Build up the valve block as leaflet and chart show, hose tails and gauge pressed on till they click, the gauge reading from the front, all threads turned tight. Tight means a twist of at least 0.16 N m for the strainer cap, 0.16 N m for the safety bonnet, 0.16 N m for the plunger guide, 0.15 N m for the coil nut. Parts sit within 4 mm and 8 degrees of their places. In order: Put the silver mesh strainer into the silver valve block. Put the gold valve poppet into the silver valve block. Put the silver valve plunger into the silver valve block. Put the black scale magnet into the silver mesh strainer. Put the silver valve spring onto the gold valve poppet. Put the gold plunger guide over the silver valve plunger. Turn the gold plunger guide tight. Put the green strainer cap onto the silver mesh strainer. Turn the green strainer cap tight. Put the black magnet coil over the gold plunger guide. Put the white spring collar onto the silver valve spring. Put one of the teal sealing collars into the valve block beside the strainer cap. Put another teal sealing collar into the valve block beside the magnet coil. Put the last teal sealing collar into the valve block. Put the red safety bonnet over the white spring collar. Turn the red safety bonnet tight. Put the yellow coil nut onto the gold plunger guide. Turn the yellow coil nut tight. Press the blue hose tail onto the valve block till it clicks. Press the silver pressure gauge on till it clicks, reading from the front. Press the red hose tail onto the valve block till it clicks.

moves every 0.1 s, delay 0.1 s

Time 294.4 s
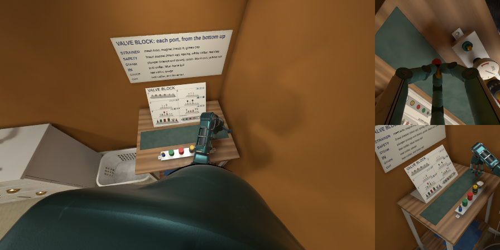C558 R543685347501600502412502453006t500489651i511507652m491505652e512641275 E520557

R496509469
R499510487499501500500
R500507497
hold
hold
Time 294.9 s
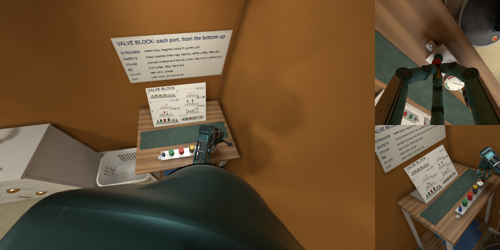C557 R541688333500600502410501456006t500489651i511507652m491505652e509646261 E520557

hold
R500499500499500501500
R500500500497500503500
R501500500496500505500
R501500500496500506500
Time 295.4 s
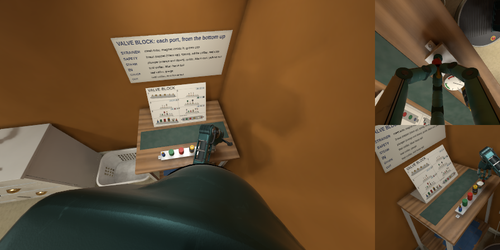C557 R541688333500600501410500456006t500489651i511507652m491505652e510645263 E520557

R501500500497500505500
R500502499498500503500
R500502500
R500503501
R500504501
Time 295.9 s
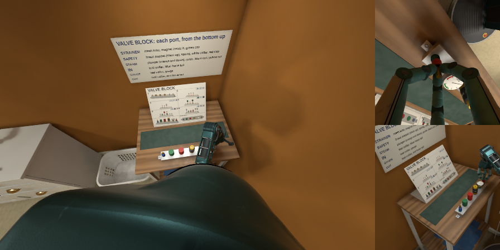C557 R541688332492600495410491457006t500489651i511507652m491505652e511644266 E520557

R500506500
R500506499
R500505499
R500505500
R500505500
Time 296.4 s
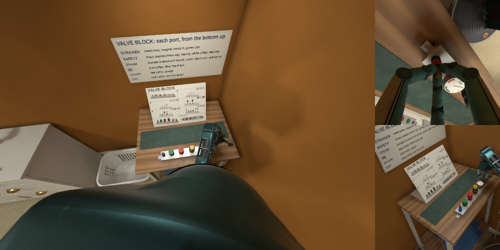C557 R541691332492600495410491457006t500489651i511507652m491505652e511645265 E520557

R500505500
R500505500
R500507500
R500510500
R500512500
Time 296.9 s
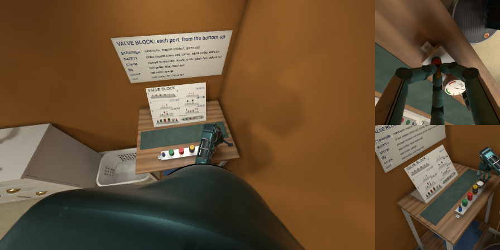C557 R541692333492600496410491457007t500489651i511507652m491505652e511645266 E520557

R500514500t500504498i492496496m507496496
R500516500
R500518500
R501501503499500500500
Rt500504499i491495496m509495497
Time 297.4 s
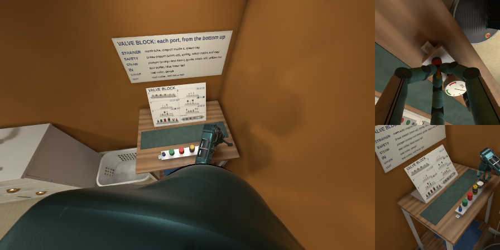C557 R541693334492600497410492456007t500490651i512507652m490506651e512645267 E520557

Rt500506498i490494495m510494496
R501502502501500500500
R501502501
Rm509495495
hold
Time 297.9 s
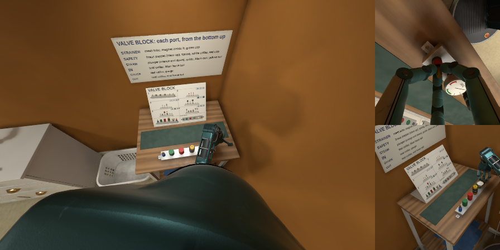C557 R541692334492600496410491457007t500490651i512507652m491505652e511645266 E520557

R501500502
R501498501
R501496501
R501495501
hold
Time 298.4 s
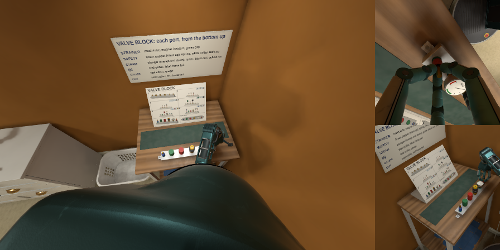C557 R541692333492600496410491457006t500490651i512507653m491505652e511645265 E520557

hold
R501499502i490494495m508495495
R501502502t500502499i496497498m504498498
Rt500499500i500500499m499500500
Rt500498500i501500500m499501500
Rt500498500i501501500m498501500
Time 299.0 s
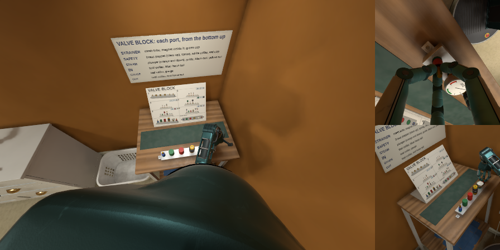C557 R541692333492600496410491457007t500490651i513507653m491505652e511644266 E520557

R500501500t500497500i501501500m498501500
Rt500496500i502501499m497502500
Ri502501499
hold
R500500500t500497500i502501500m496502500
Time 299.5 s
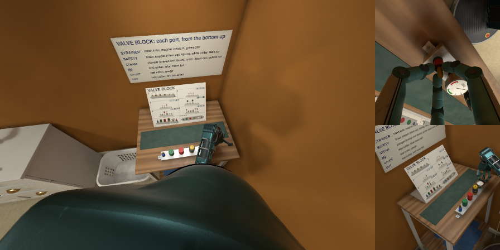C557 R541692333492600496410491457015t500485651i516509653m488507652e511645265 E520557

R500497500t500491501i506503500m492505500
R499490499500500499500t500486501i510506500m487507500
R497477497501500498500t500483501i514508500m485509501
R495464495502500498500t500485500i512507500m486508500
R494455494502500497500t500491500m491505500
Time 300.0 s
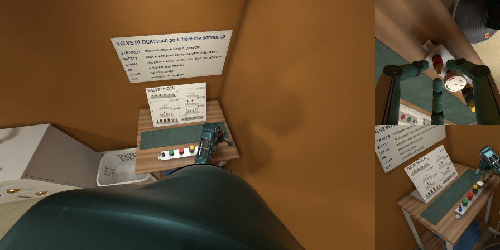C557 R540688333493600497410493456041t500471653i526515652m476514652e511645265 E520557

R494455493502500496500
R494465494502500496500
R495479495502500497500
R496492497
R498499498500500499500
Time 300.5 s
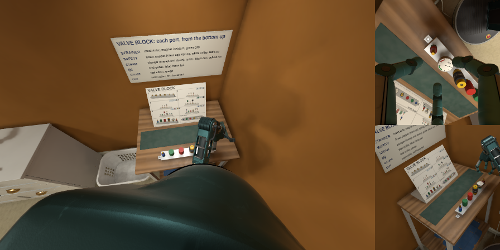C557 R538670330499600501410500456060t500462653i533519652m467519652e509645266 E520557

hold
hold
hold
hold
hold
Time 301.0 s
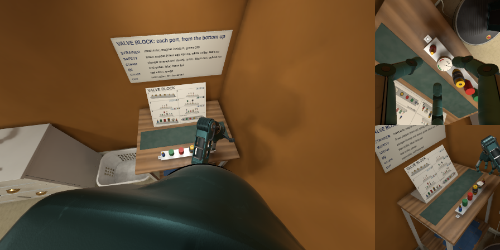C557 R537669329501600502410501456060t500462653i533519652m467519652e509645265 E520557

hold
hold
hold
hold
hold
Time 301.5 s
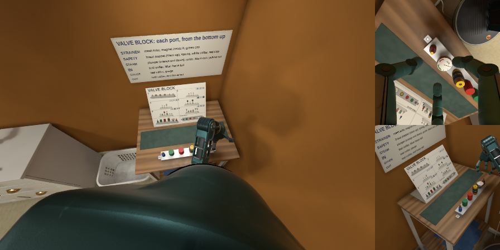C557 R537669329501600502410501456060t500462653i533519652m467519652e509645265 E520557

done
